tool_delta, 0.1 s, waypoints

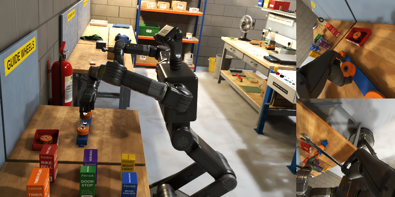R -144 558 1871, 10 0 -99, 0 100 0, 0, tips 16 39 123, 17 50 125, 6 45 63, -10 43 56, -22 42 51. L -259 692 1471, 2 100 -1, 18 1 98, 33, tips 15 -14 124, 15 -78 125, 6 -45 63, -10 -42 56, -22 -42 51. Base. Camera 782, 4 36 93, 100 -10 0

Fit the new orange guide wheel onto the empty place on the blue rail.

R500500500500500500500t502529485i506470483m500500500r500499500l500500500 L500501517500502500485t501483497i502517497m500500500r500501501l501501500 B499500500
